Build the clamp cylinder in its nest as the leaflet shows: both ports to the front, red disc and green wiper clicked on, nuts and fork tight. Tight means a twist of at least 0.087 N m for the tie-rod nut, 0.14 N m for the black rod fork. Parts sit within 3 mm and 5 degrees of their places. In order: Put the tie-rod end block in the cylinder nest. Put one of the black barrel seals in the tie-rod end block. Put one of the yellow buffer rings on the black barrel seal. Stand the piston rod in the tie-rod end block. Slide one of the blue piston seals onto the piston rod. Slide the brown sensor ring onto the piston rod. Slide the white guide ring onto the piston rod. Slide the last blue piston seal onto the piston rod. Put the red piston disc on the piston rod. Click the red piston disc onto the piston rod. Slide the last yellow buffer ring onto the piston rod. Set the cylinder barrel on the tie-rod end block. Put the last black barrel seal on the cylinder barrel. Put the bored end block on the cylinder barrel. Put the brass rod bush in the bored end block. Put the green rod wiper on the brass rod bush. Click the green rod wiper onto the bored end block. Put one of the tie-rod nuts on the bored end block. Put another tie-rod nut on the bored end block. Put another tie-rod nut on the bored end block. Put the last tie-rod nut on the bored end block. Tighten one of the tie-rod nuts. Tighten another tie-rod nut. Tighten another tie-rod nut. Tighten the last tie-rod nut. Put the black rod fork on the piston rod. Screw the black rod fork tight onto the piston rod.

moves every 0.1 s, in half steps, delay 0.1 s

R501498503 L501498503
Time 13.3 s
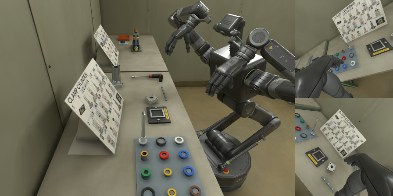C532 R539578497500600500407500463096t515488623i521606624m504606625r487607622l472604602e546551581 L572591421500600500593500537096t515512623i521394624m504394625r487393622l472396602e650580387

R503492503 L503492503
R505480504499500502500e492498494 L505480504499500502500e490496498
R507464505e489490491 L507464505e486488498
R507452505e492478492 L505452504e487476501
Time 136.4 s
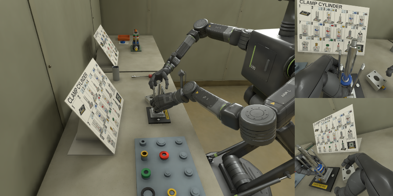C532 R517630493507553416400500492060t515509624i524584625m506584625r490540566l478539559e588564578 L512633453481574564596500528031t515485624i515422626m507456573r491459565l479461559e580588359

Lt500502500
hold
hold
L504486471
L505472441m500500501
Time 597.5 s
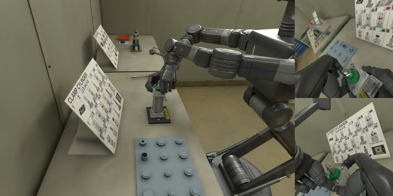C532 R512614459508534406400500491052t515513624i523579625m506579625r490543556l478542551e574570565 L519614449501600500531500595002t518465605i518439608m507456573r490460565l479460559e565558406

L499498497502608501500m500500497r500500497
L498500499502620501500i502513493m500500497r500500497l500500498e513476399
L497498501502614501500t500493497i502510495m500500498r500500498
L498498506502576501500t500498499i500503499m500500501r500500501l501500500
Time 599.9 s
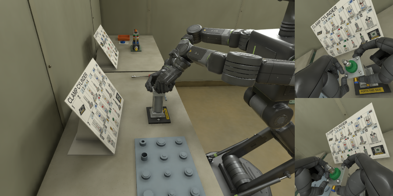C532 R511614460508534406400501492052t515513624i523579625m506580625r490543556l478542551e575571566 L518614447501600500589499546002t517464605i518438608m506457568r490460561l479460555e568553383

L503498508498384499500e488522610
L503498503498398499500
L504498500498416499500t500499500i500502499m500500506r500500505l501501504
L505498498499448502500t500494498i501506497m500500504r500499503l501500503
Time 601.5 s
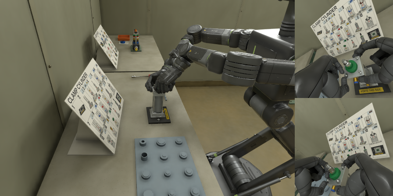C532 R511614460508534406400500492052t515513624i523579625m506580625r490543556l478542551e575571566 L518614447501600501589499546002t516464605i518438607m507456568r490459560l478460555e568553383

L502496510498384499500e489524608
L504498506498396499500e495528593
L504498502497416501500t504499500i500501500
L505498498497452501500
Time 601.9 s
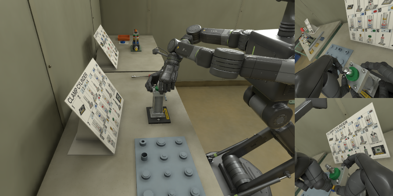C532 R511614460508534406400500491052t515513624i523579625m506580625r490543556l478542551e574571565 L518614449501600501534499594003t518465605i518438607m507456568r490459561l478460555e565556402

L505498498500482500500t502499500
L503498497500496500500t501499500
Lt500499500
hold
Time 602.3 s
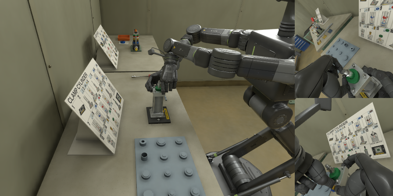C532 R512614459508534406400500491052t515513624i523579625m506580625r490543556l478542551e574570565 L519614449501600500520500598002t520464605i518438608m507456568r490459561l478460555e565558407

hold
L501498498t498503501i500505500m500500506r500501506l501501505
hold
L501498498500502500500t498502501i500501500l501501504
L501500498502512501500t500494498i501504497m500500501r500499500l501500500
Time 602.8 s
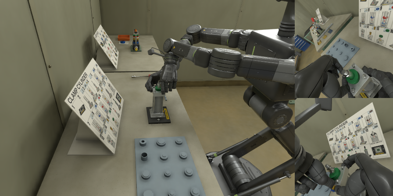C532 R512614460508534406400500491052t515513624i523579625m506580625r490543556l478542551e574571565 L519614449501600500520500598002t519466606i518440608m507457572r490460565l479461559e565558408

L501500498502534501500t501488494i502510493m500500497r500500497l500500497
L502498496500556500500t502484491i504515490l501500497e500482459
L502498496500568500500m500500497r500500497
L501498498502570501500t501484491i504516490m500500497r500500497l501499498
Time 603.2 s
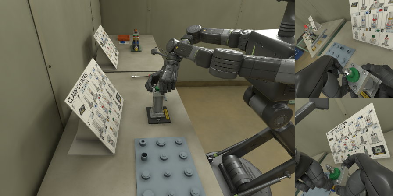C532 R512614460508534406400500491052t515513624i523579625m506580625r490543556l478542551e574571565 L519614449501600500540500592002t518465606i518439608m507457571r490460564l479461557e565557403

L498498499502570501500m500500497l500500498
L497498501502572501500m500500497r500500497l500500498e507484442
L497500503502572501500m500500497r500500497l500500498
L498500506502568501500t501489494i503513493r500500498
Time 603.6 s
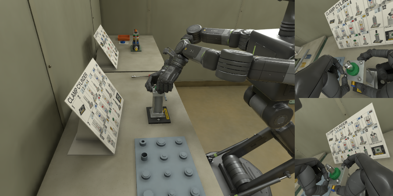C532 R511614460508534406400500492052t515513624i523580625m506580625r490543556l478542551e574571565 L519614448501600500578499563000t519463605i518439608m507457568r490460561l479460555e566553390

L497500507500546500500t500496498i501504498m500500501r500500501l501500500
L499500508500522500500t500501500i500499500l500500501
Lt500502500i500498500
L500500511503496499500l500500501
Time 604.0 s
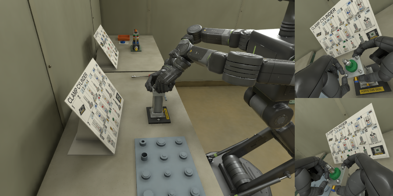C532 R511614460508534406400500492052t515513624i523580625m506580625r490543556l478542551e575571566 L518614447501600499594500535000t519463605i518441608m507457567r490460560l479460554e568553382

L501500509503464499500t500501500i500499500
L502500510500430500500e488504569
L502498510500410500500e487506592
L503498508498404499500
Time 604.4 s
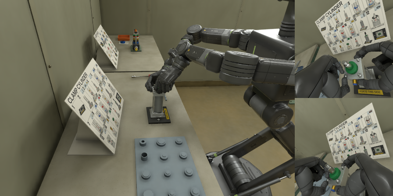C532 R511614460508534406400500492052t515513624i523579625m506580625r490543556l478542551e574571565 L518614448501600501583499556004t518465605i518437608m507456568r490460561l479460555e566553388

L504498506498402499500t501499500
L506500502498406499500t499499501i500503499m499500506r500500505l500501504
L504498500499438502500t499494498i501507496m500500505r500499503l500500503
Lt500489495i502512494m500500501r500499500l501500500
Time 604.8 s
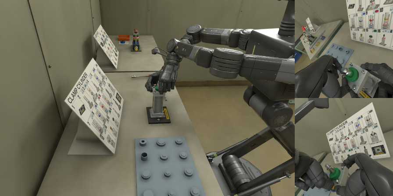C532 R511614460508534406400500491052t515513624i523579625m506580625r490543556l478542551e574571565 L518614449501600501531499595003t519465605i518438608m507457569r490460562l479461556e565557405

L503498497500498500500t502485492i503516491m500500497r500500497
L503498497500512500500i503515491r500500497
L502498496500534500500m500500497r500500497l500500498e499484476
L498500499500556500500i499516489m500500497r500500497l500500498
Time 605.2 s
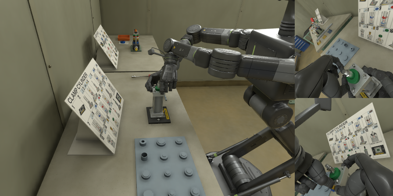C532 R511614460508534406400500492052t516513624i523580625m506580625r490543556l478542551e574571565 L519614449501600500523500597001t520463606i523438609m506457569r490460562l479461556e565558407

Rt502536491i499479496 L496500500502570501500m500500497r500500497l500499498
L495500502502574501500t501485491m500500497r500499497l500499498
L496498498502574501500i503515491m500500497l500499498
L497500501500572500500m500499498l500499498e507486442
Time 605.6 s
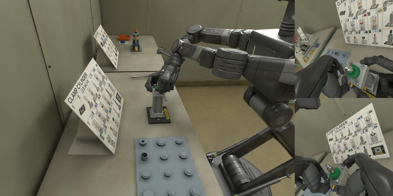C532 R511614460508534406400500492052t516513624i523580625m506580625r490543556l478542551e574571565 L519614448501600500560499580000t519463605i518439608m506457566r490460558l479460554e565555397

L497500503502572501500m500499498r499499499l500499498
L499498513503570499500t501495497i497508494m500499499
L503494514502548501500t500503502i497500501m500501500r500499500l500500501
L504496515502526501500t500507503i499493504m500501501r501501501
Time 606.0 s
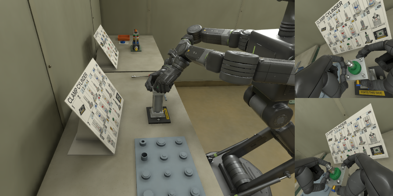C532 R511614461508534406400501492052t514513624i523579625m506580625r490543556l478542551e575571566 L518614447501600500590499544000t518456602i524447603m506456563r490458557l478458551e567553384

L505496513502510501500
L504498510500498500500t500505503
L505500509500464500500t503504503i500497501e492496544
L507500509500430500500t504505503m500500501l500501501e487504571
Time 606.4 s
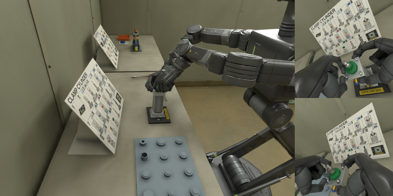C532 R512614460508534406400500491052t514513624i524579625m506580625r490543556l478542551e575571566 L518614447500600500593500536000t515459603i523441606m506457564r491459558l478459553e568553382

L506500511500412500500t505506504i499498501e486512590
L506502511498406499500t506507504e490518594
L504500510498402499500t507508504
L504502510500408500500t508508504
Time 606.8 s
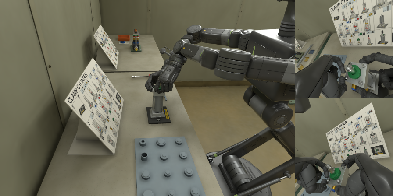C532 R511614460508534406400501492052t514513624i524580625m506580625r490543556l478542551e575571566 L518614448501600500560499580000t514460603i522439607m506457565r491459558l478460553e565554396

L503502508500438500500t509508504
L499502506t510508504
Lt510509505
Lt510509505
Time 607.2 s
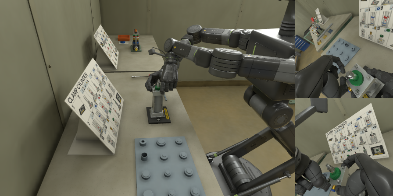C532 R511614461508534406400500492052t515513624i523580625m506580625r490543556l478542551e575571565 L519614448501600500520499598000t515462603i522439608m506457565r491459558l478460553e565558407

Lt510509505
Lt511509505
Lt511507504
Lt502500501m500500501r500500501
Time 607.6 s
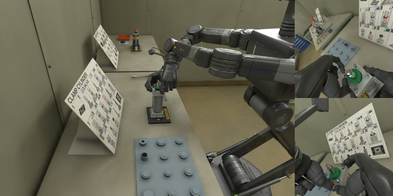C532 R512614459508534406400501491052t515514624i524580625m506581625r490543556l478542551e574571565 L519614449501600501521499598006t522468606i522439608m506457565r491459558l478460553e565558407

Rt502531493i499482497m500483496
Rt501513499i499493500m500493499 L497486497t501499501
Rt500499500i500501500m499500500 L496470494t500499501
Rt500499500m500501500 L498450484t500498500
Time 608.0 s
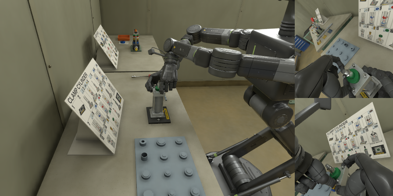C532 R512614459508534406400500491052t515513624i524580625m507581625r490543556l478542551e574571565 L519613449501600500521499598005t522468607i522439608m506457566r491459559l478460554e565558408

Rt500499500i500502500m500502500 L500438474t499497499e503458482
Rt500499500i500502500m500502500 L504450476t497498499i499500500m500500502r499500502l501500501e503464484
Rt500496500i500504500m500504500 Lt496500499i498500500m500500505r499500503l501501504e502480494
Rt500491500i500510500m500510500r500500503l500499501 Li497500500m500500506r499500504
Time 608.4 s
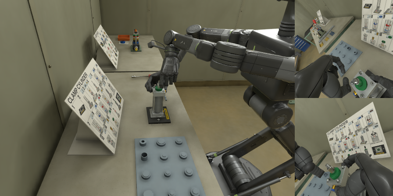C532 R512615459508534406400500491057t515511624i524583626m506583625r490543556l478542551e574571565 L518603446501600500520499598003t520466607i522439608m506457566r491459559l478460554e566551404

R502496501t500490500i500510500m500511500r500499504l500498505 Lt499502500m500500505r500500504l500501504
R502494516t500493500i500506500m500507500r500498507l500498504e511504511 Li498500500m500500504l500500502
R498490536t500497500m500501500l501499506e519492521 Lt500501500r500500502l500500502
R498488551r500500503 Lr500500502
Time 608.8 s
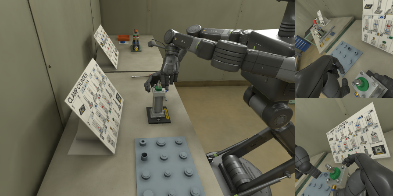C532 R512614460508534406400500491077t515501624i524593626m506594625r490542560l478540554e575571566 L518603445501600500520500598004t518467606i519439607m506457573r490460564l478461558e566551404

R497486564r500500502l501500504
R499486563t500501500r500500502l500500502
R500490541r500499502
hold
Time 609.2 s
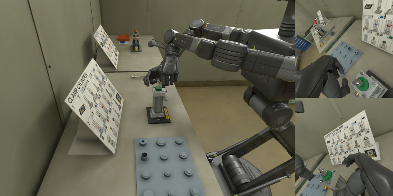C532 R510612473508534406400500491077t515501624i524593626m506593625r490541564l479539559e578562570 L518603445501600500520500598004t518467606i518439607m506457574r490460566l478461559e566550404

Rr500499501
hold
hold
hold
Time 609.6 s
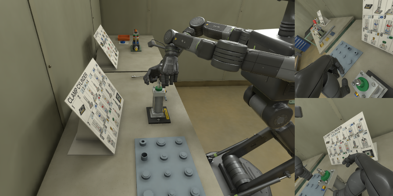C532 R510612475508534406400500491076t515501624i524593626m506593625r490540566l479539559e579560570 L518603445501600500520500598004t518467606i518439608m506457574r490460566l478461559e566550404

Li500499501
Lt500504506i499495507m500500506
Lt500517515i497480516m499497522
Lt501533518i502466517m498475544
Lt499536512i504466509m500442544
Lt498528503i506476501m501440528
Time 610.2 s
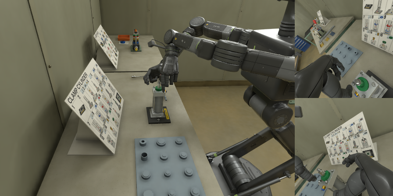C532 R510612475508534406400500491076t515501624i524593626m506593625r490540566l479539559e579560570 L518603445501600500520500598046t518490624i517411626m505447608r490460566l478461559e566550404

Lt497515498i505489498m502464507
Li503495499m501484499
Lt499503499
Lm500496500
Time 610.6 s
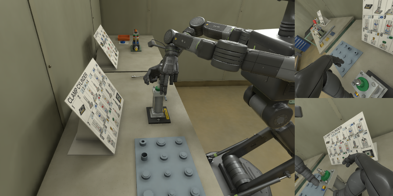C532 R510612475508534406400500491076t515501624i524593626m506593625r490540566l479539559e579560570 L518603445501600500520500598096t516511623i523394624m506396625r490460566l478461559e566550404

hold
Rt500498500i499502500m500494499
Rt500494500i496506500m499474490
Rt500490499i493510499m499459473
Rt500489499i493510498m500460457
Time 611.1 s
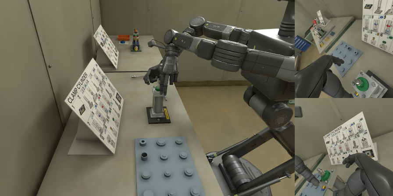C532 R510612475508534406400500491075t515499624i523595626m506584623r490540566l479539559e579560570 L518603445501600500520500598096t515512623i523394624m506394625r490460566l478461559e566550404

Rt500492499i497507499m500476462
Ri497503499m500491479
Rm501498493
Rm501500495
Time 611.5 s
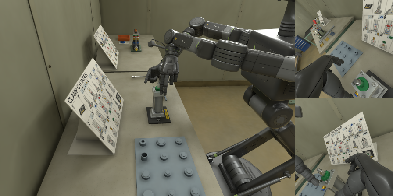C532 R510612475508534406400500491072t515488623i517606624m506544579r490540566l479539559e579560570 L518603445501600500520500598096t515512623i523394624m506394625r490460566l478461559e566550404

L502498496502502501500t500499500m500501500
Rm500500497 L502500494509510508500i500501500
L502504490517520516500t500498501i500502501m500502501e504482441
L502506486524524521500m500502500e507476427
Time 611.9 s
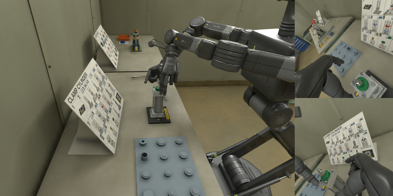C532 R510612475508534406400500491072t515488623i515605624m507544575r490540566l479539559e579560570 L518603445499600503523498597096t515511623i523395624m506394625r490460566l478461559e566550402

L502508486524526521500t500498501i500502501m500502500e510490421
L501506487526526522500m500502500
L501512487524526521500t500498500i500502500m500502500
L499508487524526521500t500494501i500502500
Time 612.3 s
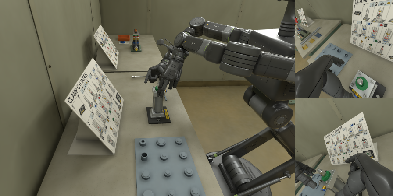C532 R511612474508534406400500491072t515488623i515605624m506544574r490540566l479539559e579560570 L518605444486597520541487590096t515510624i523397625m506397625r490460566l478461559e568548386

L499508487524526521500t500498500i501500500m500502500
L501510487524526521500i500501500
L501510487524526521500t499500500i500502500m500503500
L499510487524528521500t500496501m500502500
